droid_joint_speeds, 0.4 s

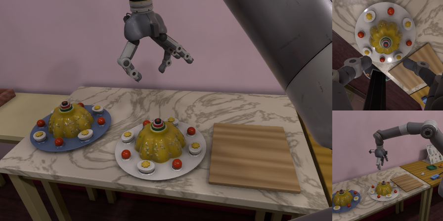R joints -35 37 -33 74 -7 88 49, 678 150 278, 1 -2 -100, 30 -95 2, 60, tips 0 -43 167, 30 123 159, 0 40 169, -30 124 157. Torso joints 814. Base. Camera -33 277 592, 82 -19 -53, -27 -96 -7

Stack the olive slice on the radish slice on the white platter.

done
